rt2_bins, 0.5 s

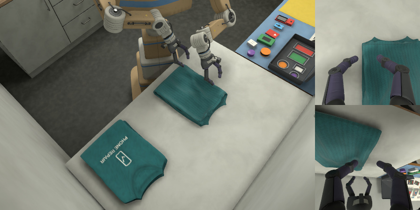R 339 130 97, 35 47 -81, -80 60 0, 45, tips 0 -31 146, 0 31 147. L 490 266 98, 45 35 -82, 65 -76 3, 45, tips 0 31 146, 0 -31 146. Base. Camera 1201 -65 1163, -49 1 -87, 12 99 -6

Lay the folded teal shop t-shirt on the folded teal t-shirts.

0 128 136 101 125 124 128 163 128 128 128 128 128 128 131 134 101 130 130 128 163 128 128 128 128 128 128 128 128 128
